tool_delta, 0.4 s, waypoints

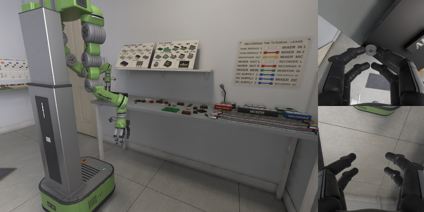R -228 447 878, 0 100 0, 23 0 97, 60, tips 18 -38 147, 18 38 147, -18 38 147, -18 -38 147. L -574 240 1654, -6 100 -2, 23 0 -97, 20, tips 19 17 146, 18 -19 146, -18 -9 142, -18 8 143. Base. Camera 1107, 1 24 97, 100 -2 0

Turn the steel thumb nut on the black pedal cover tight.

R500500500500500500500t500500500i500500500m500500500r500500500 L502490500504500561484t499484494i500524491m500512496r500488494 B500500500
